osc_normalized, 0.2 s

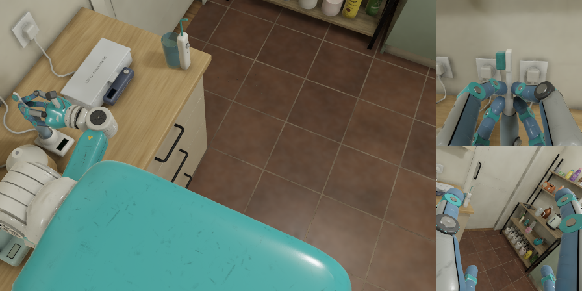R 380 -384 1286, 63 78 -7, 73 -62 -29, 126, tips 0 -73 123, 72 0 123, 0 72 123, -72 0 123. L 263 626 1019, -18 98 0, 70 12 70, 12, tips 0 11 123, 12 0 122, 0 -14 122, -15 0 123. Camera -53 -82 1952, 40 19 -89, 43 -91 0

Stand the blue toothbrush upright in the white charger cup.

[0.000, 0.000, 0.000, 0.000, 0.000, 0.000, -1.00, 0.000, 0.000, 0.000, 0.000, 0.000, 0.000, 0.000, 0.000, 0.000, 0.000, 0.000, 0.000, -0.004, -0.001, -0.035, 0.000, 0.000, 0.000, 0.99, 0.000, 0.000, 0.000, 0.000, 0.000, 0.000, 0.000, 0.000, 0.000, 0.000, 0.000, 0.000]
